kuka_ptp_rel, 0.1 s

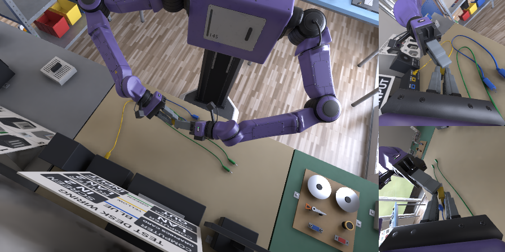R joints 70 72 88 117 119 41 -29, 442 -124 102, 12 84 -54, 56 -50 -66, 19. L joints 64 34 96 98 111 40 -128, 456 -93 111, -7 -91 -41, -53 38 -75, 12. Torso joints 738. Base. Camera 777 -4 869, -39 -6 -92, -29 96 6

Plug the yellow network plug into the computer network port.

R: GRIP(0.0)
L: GRIP(0.0)
